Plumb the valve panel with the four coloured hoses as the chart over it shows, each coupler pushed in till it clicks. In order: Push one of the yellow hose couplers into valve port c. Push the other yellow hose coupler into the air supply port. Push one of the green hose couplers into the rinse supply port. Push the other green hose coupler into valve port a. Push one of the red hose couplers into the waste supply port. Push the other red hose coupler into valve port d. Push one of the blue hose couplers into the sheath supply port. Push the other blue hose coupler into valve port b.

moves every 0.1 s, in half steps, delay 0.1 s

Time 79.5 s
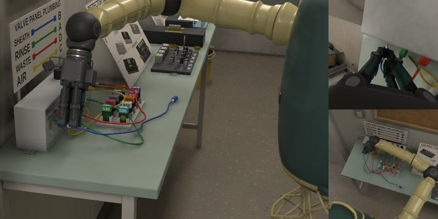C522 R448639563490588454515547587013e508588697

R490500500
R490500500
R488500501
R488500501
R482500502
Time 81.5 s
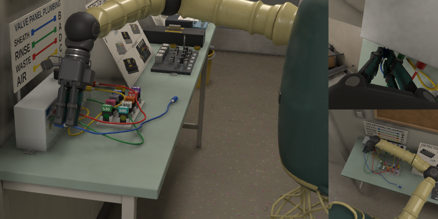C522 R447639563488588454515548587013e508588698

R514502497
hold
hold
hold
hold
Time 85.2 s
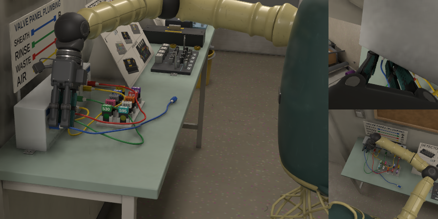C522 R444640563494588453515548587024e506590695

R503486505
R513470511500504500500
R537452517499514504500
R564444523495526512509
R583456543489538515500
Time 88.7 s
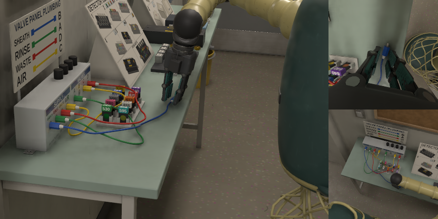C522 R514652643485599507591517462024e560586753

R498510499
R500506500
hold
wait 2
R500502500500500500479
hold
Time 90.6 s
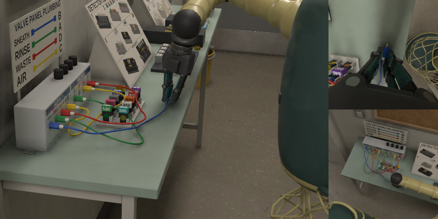C522 R512650643485599506591517463013e560585752

R474406488491454515500e533478515
R469412485492448516500e533480517
R464424478492444518500e523488511
R458438471494444518500e504496501
R448462466496444517500
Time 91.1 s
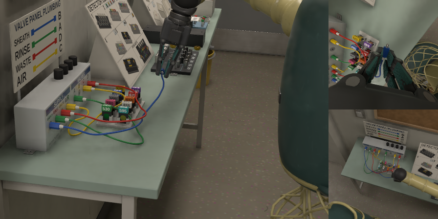C522 R505628639472596490596528503013e567579755

R441482461498444517500
R436496460498444515500
R435502463499444513500
R430508466501442512500e457526478
R426510467502442510500
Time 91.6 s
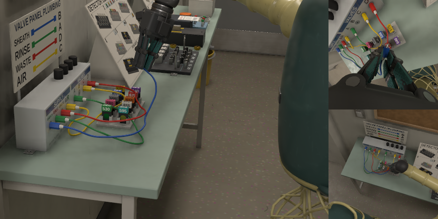C522 R489622629469591473577541549013e560581752

R420512470501442506500
R417516473499442504500
R418530475499444504500
R422548478499446502500e443546461
R443562485499456502500
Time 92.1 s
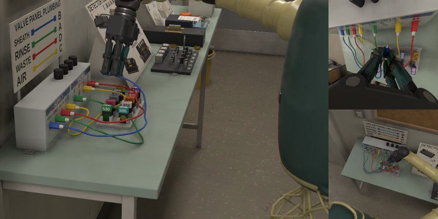C522 R467626622483590460538544582013e545588743

R467566492497466503500
R487550497499480502500
R496530499
R500514500
R502504500
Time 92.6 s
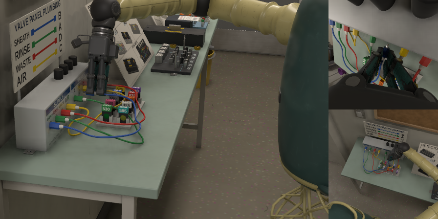C522 R458640620493589455515545588013e538597738

hold
hold
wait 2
R496498499
R491496498
R489496499
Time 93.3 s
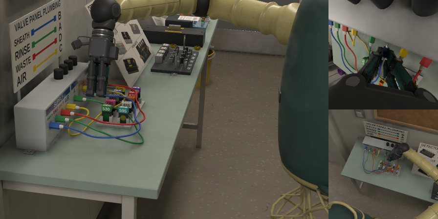C522 R458641620493589456515545588013e538597738

R490496500
R490498500
R488500501
R488500501
R486500501
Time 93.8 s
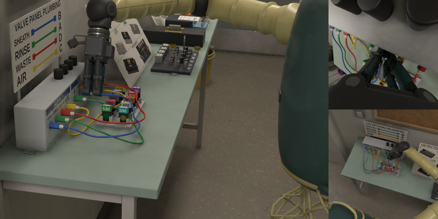C522 R456640620494589455515545588013e537597737

R484496504
R483496504
R483498504
R483498504
hold
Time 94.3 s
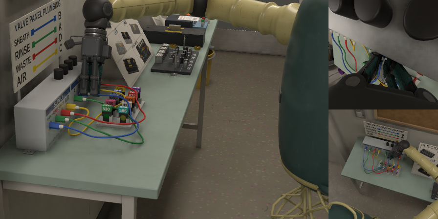C522 R453640620495589455515545588013e536597736

hold
R495496503
R500496502
R502496501
R504496501
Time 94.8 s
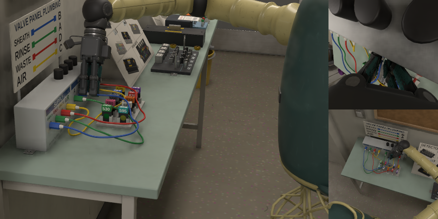C522 R453640620494589455515545588013e536597736

hold
hold
R502496501500500500511
R500496502
hold
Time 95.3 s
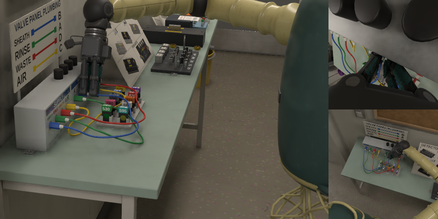C522 R453640620493589455515545588015e536597736

hold
hold
hold
hold
R505486505
R511470510499500502504
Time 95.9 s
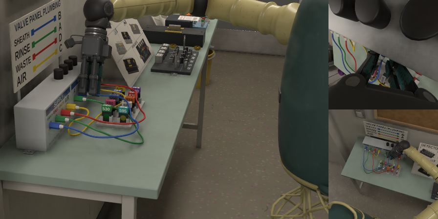C522 R454640620493589456515545588024e536597736

R526442512498502509500e526484522
R544422510498504517540
R561408503497506528540
R571404497494508534540
R575406494493508537540
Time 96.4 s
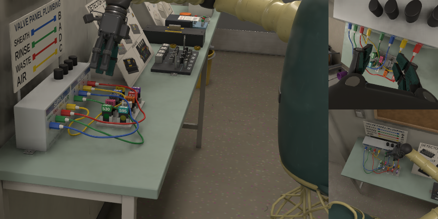C522 R464621622477586454510549587078e546591744

R572412492492506535530e563478538
R562424491495506528500e548482527
R548440492495504520500e535484518
R532460494497502511500e521488509
R519476495498500507500
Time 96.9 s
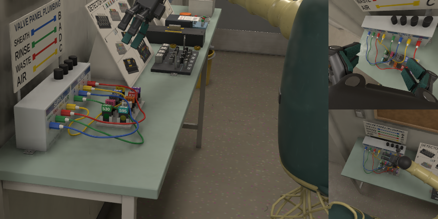C522 R481601621453574452502555584110e561584753

R508488498
R502496500500500500500
R500500498
hold
hold
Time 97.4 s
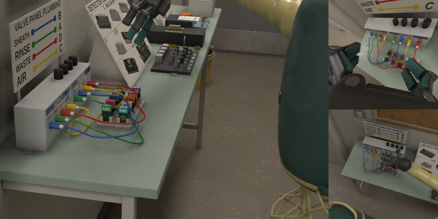C522 R483599620451573452501555583110e563583754

hold
hold
hold
hold
hold
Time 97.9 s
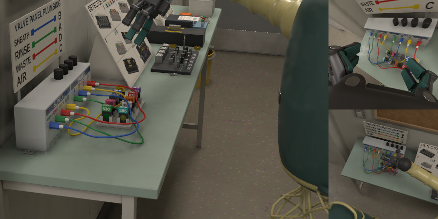C522 R483599620451573452501555583110e563583754

hold
hold
hold
hold
hold
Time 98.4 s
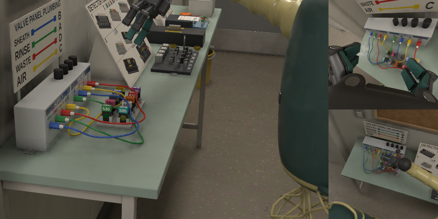C522 R483599620451573452501555583110e563583754

done
